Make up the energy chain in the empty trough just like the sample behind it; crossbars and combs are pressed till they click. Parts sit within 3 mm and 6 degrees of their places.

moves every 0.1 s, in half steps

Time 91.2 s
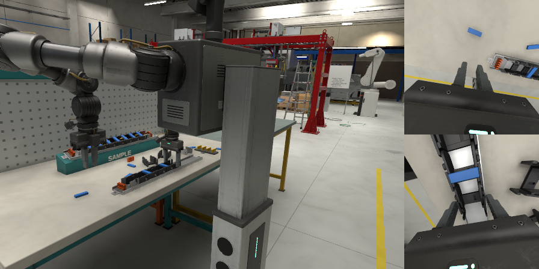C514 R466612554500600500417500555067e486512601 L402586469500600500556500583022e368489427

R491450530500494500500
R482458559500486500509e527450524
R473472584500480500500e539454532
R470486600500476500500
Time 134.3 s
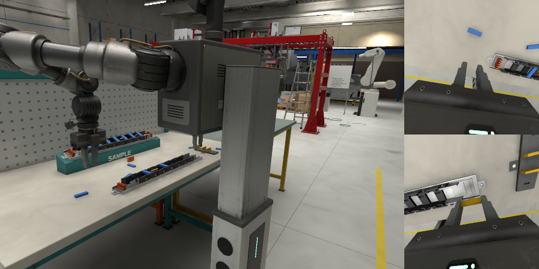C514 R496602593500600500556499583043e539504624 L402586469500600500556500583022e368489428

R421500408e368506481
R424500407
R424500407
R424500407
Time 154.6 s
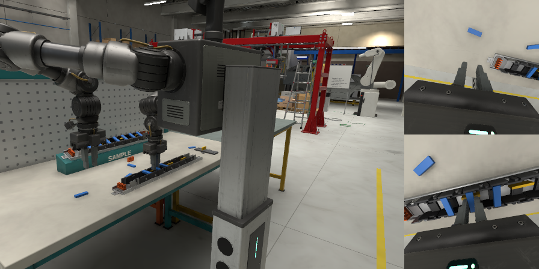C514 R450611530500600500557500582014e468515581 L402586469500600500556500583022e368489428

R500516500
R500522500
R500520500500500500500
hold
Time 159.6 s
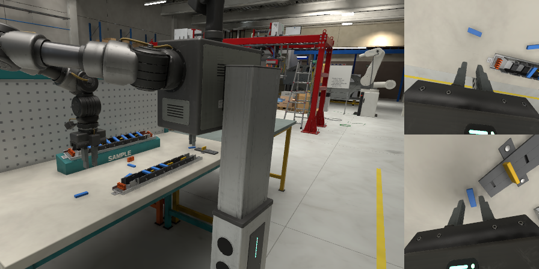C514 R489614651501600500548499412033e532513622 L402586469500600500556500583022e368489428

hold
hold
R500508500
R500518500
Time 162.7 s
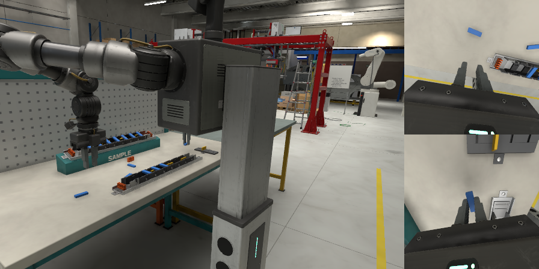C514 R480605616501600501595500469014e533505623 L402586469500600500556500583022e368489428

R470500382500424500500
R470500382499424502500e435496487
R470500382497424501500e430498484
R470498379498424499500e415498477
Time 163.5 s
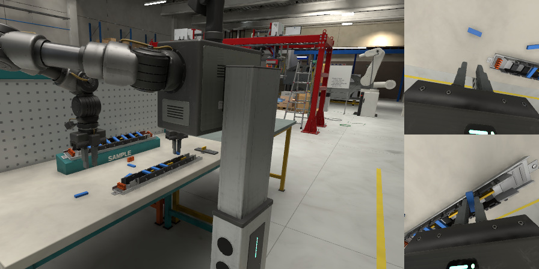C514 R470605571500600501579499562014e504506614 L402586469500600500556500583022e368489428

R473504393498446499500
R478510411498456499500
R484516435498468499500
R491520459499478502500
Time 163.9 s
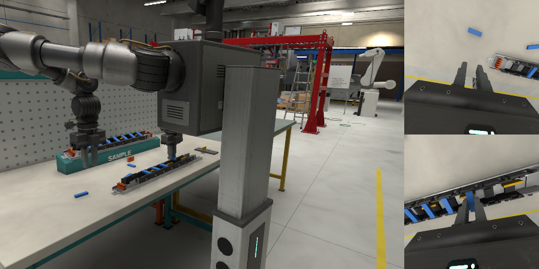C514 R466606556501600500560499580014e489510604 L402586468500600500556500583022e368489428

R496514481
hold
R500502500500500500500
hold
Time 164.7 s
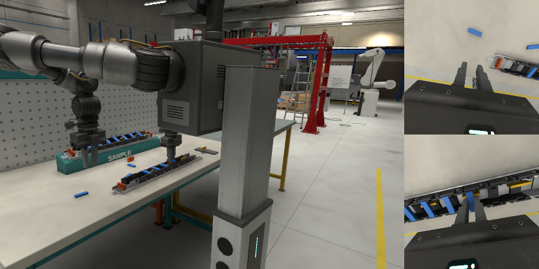C514 R465609553500600500556500583014e487512602 L402586469500600500556500583022e368489427

R500506500
R500508500e497498498
R500508500e498500499
R500504500500498500500
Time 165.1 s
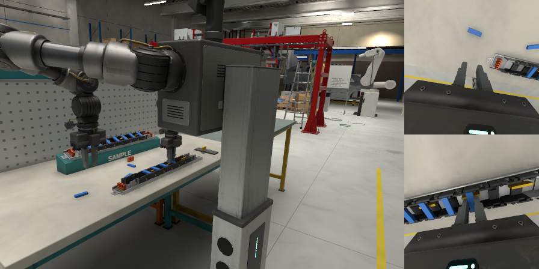C514 R465610553500600500556500583014e487512602 L402586469500600500556500583022e368489427

hold
hold
R500506500
R500514500
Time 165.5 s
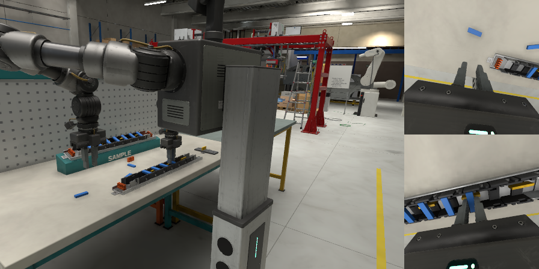C514 R465611553500600500556500583014e487513602 L402586469500600500556500583022e368489428

R500518500
R500518500
R500520500
R500518500
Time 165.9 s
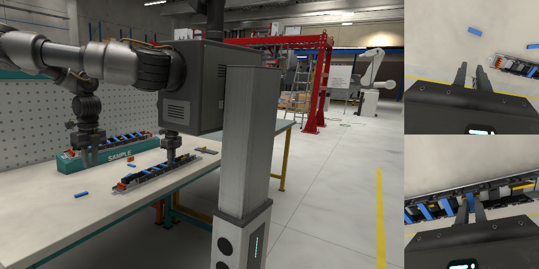C514 R465611553500600500556500583014e487513602 L402586468500600500556500583022e368489428

R500512500
R500506500
R500500500
R500494500
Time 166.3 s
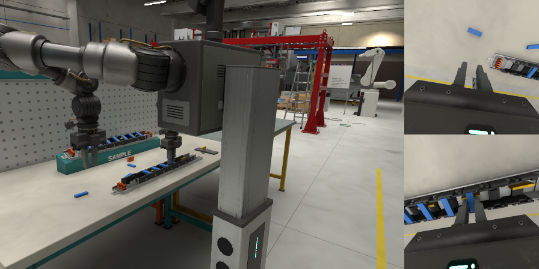C514 R465611553500600500556500583014e487513602 L402586469500600500556500583022e368489428

hold
hold
hold
R501502498
R500506500
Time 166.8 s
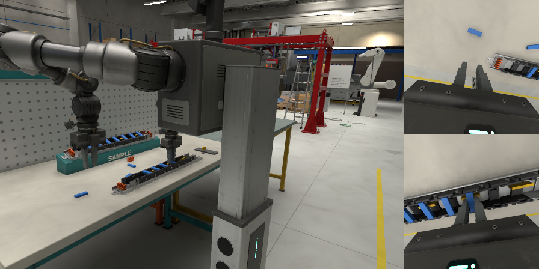C514 R465610553500600500556500583014e487513602 L402586469500600500556500583022e368489427

hold
R502502501500500500510
hold
hold
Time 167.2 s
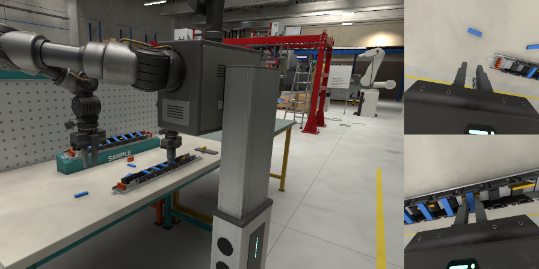C514 R465611553500600500556500583015e487513602 L402586469500600500556500583022e368489428

hold
hold
hold
R493480500
R482464503500500500509
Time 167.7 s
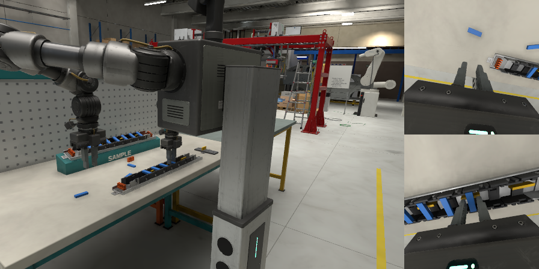C514 R465611553500600500556500583024e487513602 L402586469500600500556500583022e368489428

R449460506
R418474510
R393488516500498500500
R383494516e453484459
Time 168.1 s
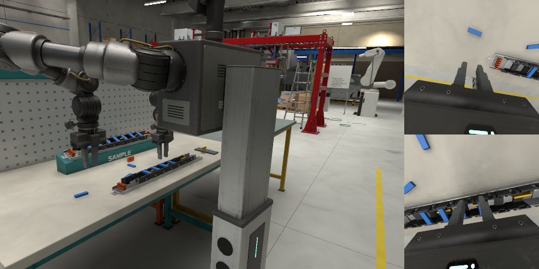C514 R452605555500600500555500583033e482508599 L402586469500600500556500583022e368489428

R382498518500498500500
R383500516
R386506516502498501500
R391512516
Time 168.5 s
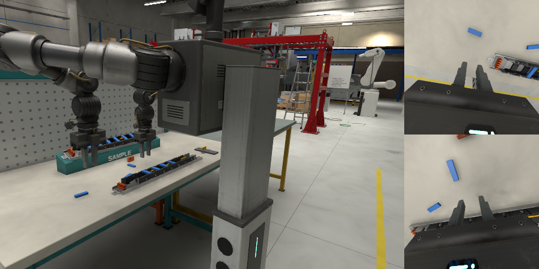C514 R430605557501600500554500584033e473507589 L402586469500600500556500583022e368489428

R406526514501498503500
R427538511
R456544506
R479540503
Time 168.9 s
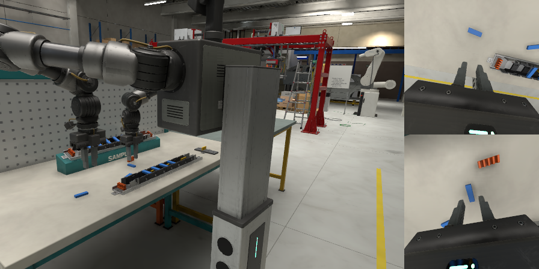C514 R415611559500600500554500584033e465512577 L402586469500600500556500583022e368489428

R496526502
hold
R500502500
hold
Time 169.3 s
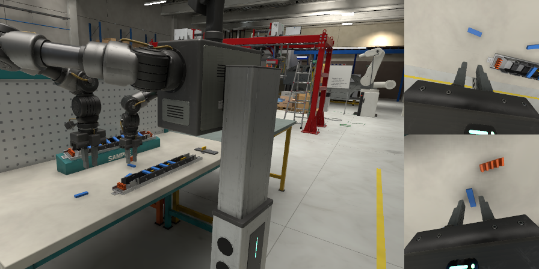C514 R414614560500600500554500584033e465514575 L402586469500600500556500583022e368489428

hold
R500510500
R501520498
R503524499
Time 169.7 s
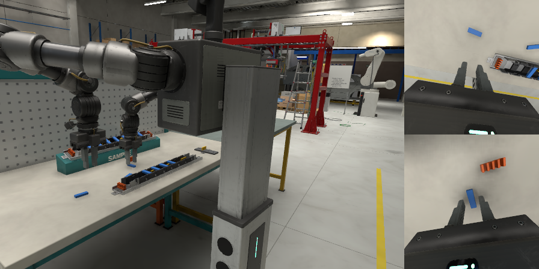C514 R414616559500600500554500584033e465515575 L402586469500600500556500583022e368489428

R500520500
R499514502
R500512500
hold
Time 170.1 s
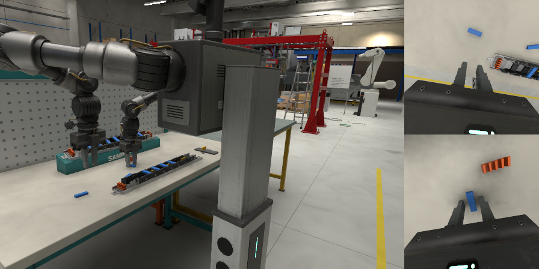C514 R414619559500600500553500585033e465518574 L402586469500600500556500583022e368489428

hold
hold
R500498500500500500467
hold
hold
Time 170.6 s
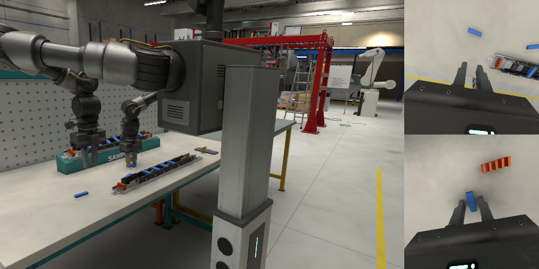C514 R414619559500600500553500585023e465518574 L402586469500600500556500583022e368489428

hold
hold
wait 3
R500478500
R504456500
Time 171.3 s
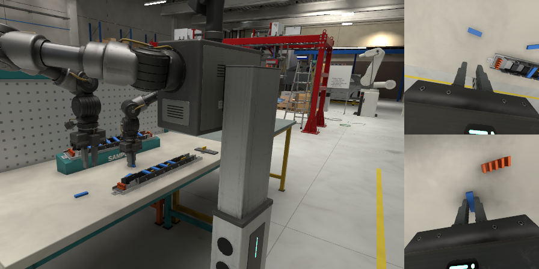C514 R414619559500600500553500585014e465517574 L402586469500600500556500583022e368489428

R522432502
R550428503
R581440506e548446578
R603464508499502497500
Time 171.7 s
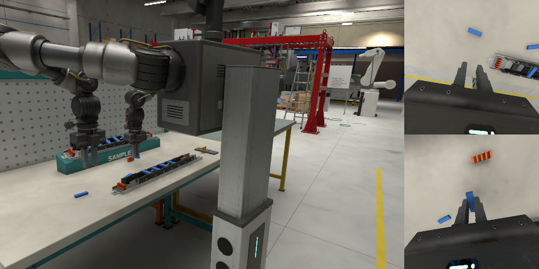C514 R422606560499600500553500585014e470508585 L402586468500600500556500583022e368489427

R615484509
R618496508
R621500507498502499500
R621502507
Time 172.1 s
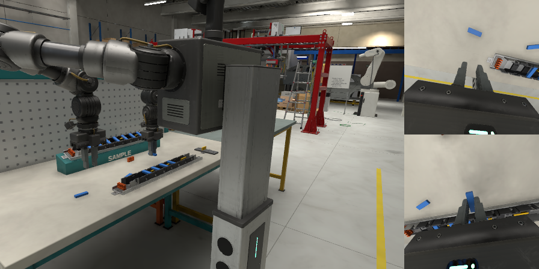C514 R443604562500600500554500584014e482505599 L402586469500600500556500583022e368489428

R621502507
R615502509501502498500
R600508506
R582514505
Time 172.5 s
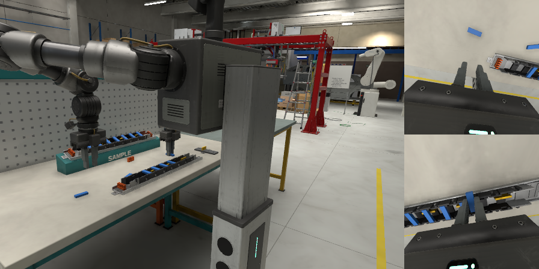C514 R465604564500600501556500583014e494507608 L402586469500600500556500583022e368489428

R557520503e532514520
R536522504e522514514
R515516502e507508504
hold
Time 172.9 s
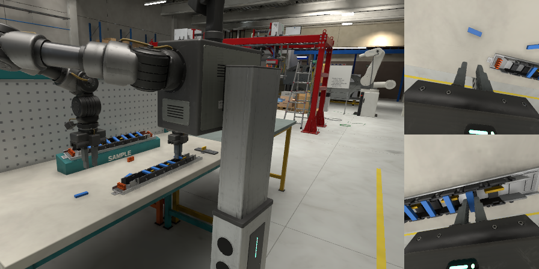C514 R473608565500600500556500583014e499510611 L402586469500600500556500583022e368489428

R501500498
hold
hold
R500502500
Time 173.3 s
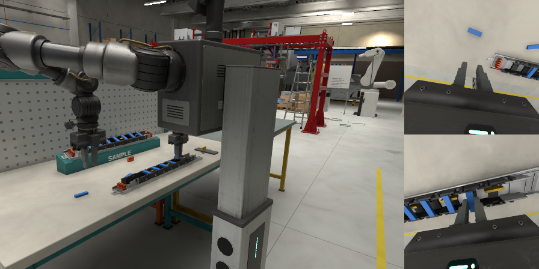C514 R473608565500600501556499583014e499510611 L402586469500600500556500583022e368489427

R500504500
R500506500500502500500
R500506500
R500506500
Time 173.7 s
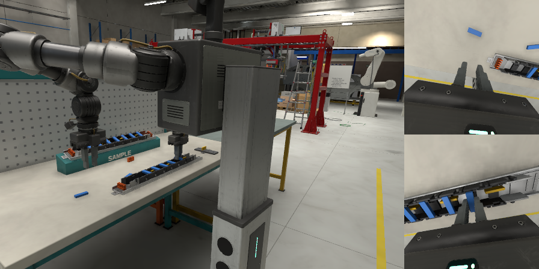C514 R473609565500600500556499583014e499510611 L402586469500600500556500583022e368489428

R501508498
hold
hold
R500506500
hold
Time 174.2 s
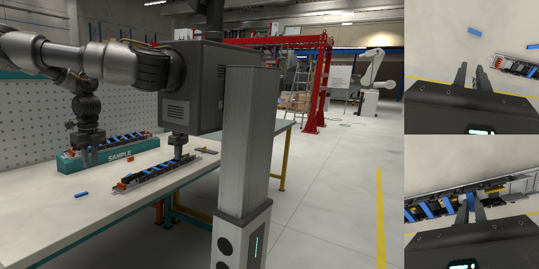C514 R473609564501600500556499583014e499511611 L402586469500600500556500583022e368489428

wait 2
R500500500
R502494501
hold
R500496500
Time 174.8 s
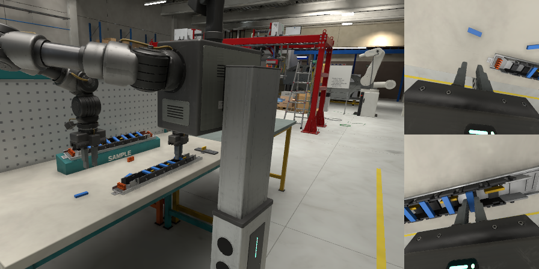C514 R473609565500600501556499583014e499510611 L402586469500600500556500583022e368489428

R501502498
R500504500
R500508500
R500508500
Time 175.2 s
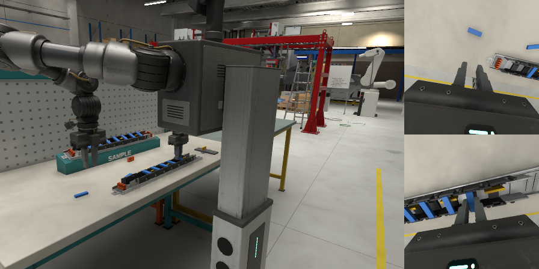C514 R473609565500600501556499583014e499511611 L402586469500600500556500583022e368489427

hold
R500502500
hold
hold
R500508500
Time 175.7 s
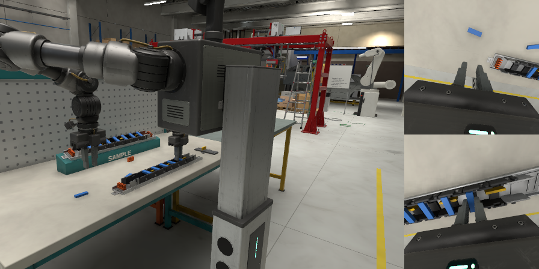C514 R473610565500600501556499583014e499511611 L402586469500600500556500583022e368489427

R500514500
R500518500
R500518500
hold
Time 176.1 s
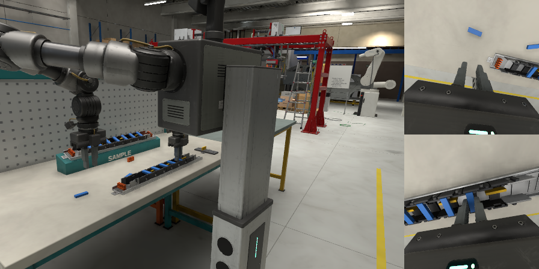C514 R473611565500600501556499583014e499512611 L402586468500600500556500583022e368489428

hold
R500510500
R500504500
R500498500
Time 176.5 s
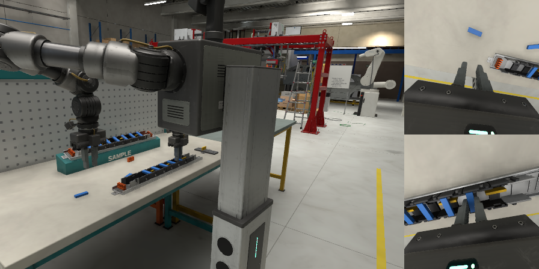C514 R473611565500600501556499583014e499512611 L402586468500600500556500583022e368489428

R500494500
R500492500
R501494498
hold
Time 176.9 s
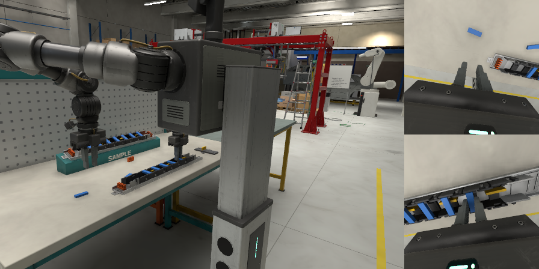C514 R473610565500600501556499583014e499512611 L402586469500600500556500583022e368489427

hold
hold
R500504500
R500506500
hold
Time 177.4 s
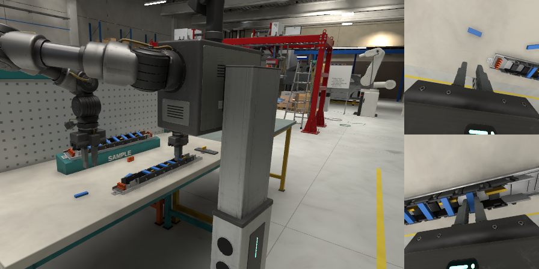C514 R473611565500600500556499583014e499512611 L402586469500600500556500583022e368489427

R500502500500500500510
hold
hold
hold
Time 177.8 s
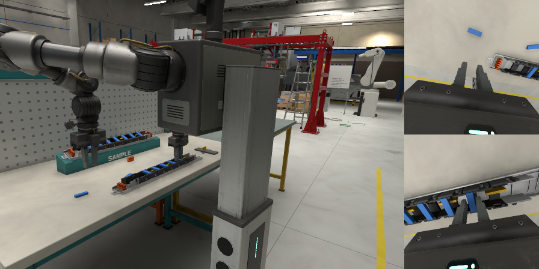C514 R473611565500600500556499583024e499512611 L402586469500600500556500583022e368489427

hold
hold
R492480502500504500500
R478462505500514500507
R442460513499534502500
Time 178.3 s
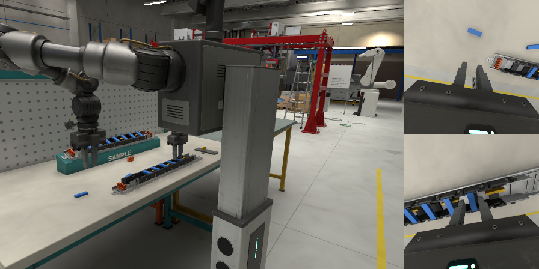C514 R472608565500600500559499581031e498510611 L402586469500600500556500583022e368489428

R412474520500552500500
R390488525500566500500e454490471
R383496528500574500500e445498463
R386500527500578500500e448504463
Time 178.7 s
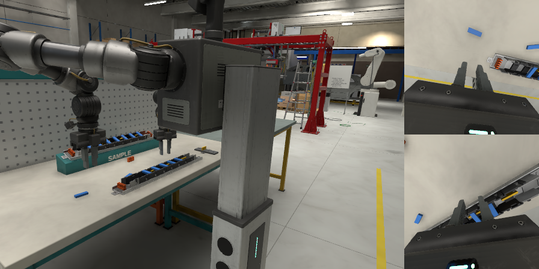C514 R453604569500600500586500552031e491507606 L402586469500600500556500583022e368488428

R390502525500578500500e446510459
R392498524502578501500
R390500525502578501500
R387500526502576501500
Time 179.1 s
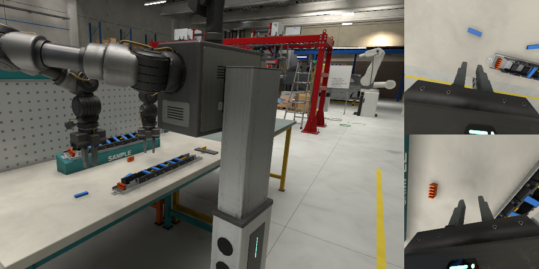C514 R432604574501600500600499502031e481509597 L402586469500600500556500583022e368489427

R387506526502574501500
R395512524502564501500
R412520520502554501500
R444528514502536501500
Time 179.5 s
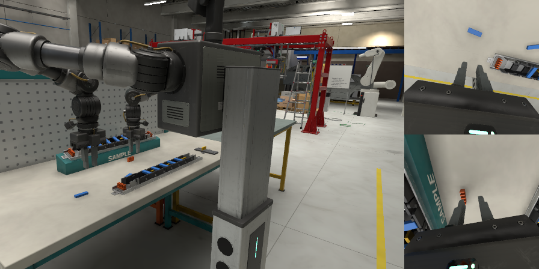C514 R412607578501600499591499459031e467514580 L402586469500600500556500583022e368489427

R469530509501522503500
R490522505
R498510503502502501500
hold
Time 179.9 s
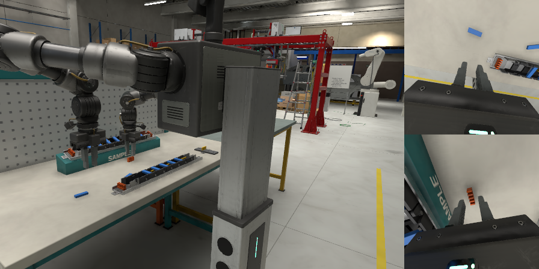C514 R408611579500600499587499450031e464518572 L402586469500600500556500583022e368489427

hold
R498500499
hold
hold
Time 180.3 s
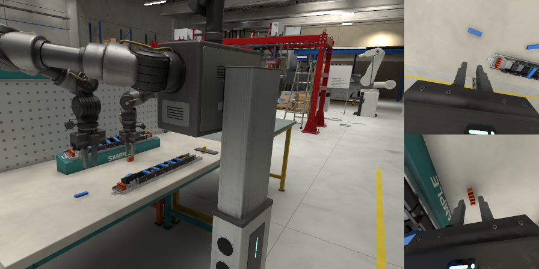C514 R408611579501600500587500451031e464518572 L402586469500600500556500583022e368489427

hold
R500516500
R500530500
R500538500
